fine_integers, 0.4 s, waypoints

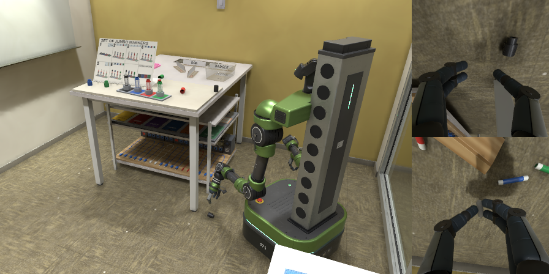R 352 -456 162, 0 0 -100, 63 78 0, 6, tips 0 -12 146, 12 11 147, -12 11 147. L 485 208 97, 17 -4 -98, -28 96 -9, 46, tips 0 32 146, 12 -31 146, -12 -31 147. Base. Camera -855 1327 1437, 70 -55 -45, -61 -79 2
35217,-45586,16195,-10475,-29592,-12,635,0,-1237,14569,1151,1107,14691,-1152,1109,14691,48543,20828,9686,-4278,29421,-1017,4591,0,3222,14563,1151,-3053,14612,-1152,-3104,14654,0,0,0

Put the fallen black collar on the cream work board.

35190,-45570,16198,-10474,-29590,-13,0,0,-695,14362,1151,633,14508,-1151,635,14508,44505,26267,6798,-5586,30910,-21,4647,0,3310,14557,1151,-3063,14606,-1152,-3114,14648,6,8,3
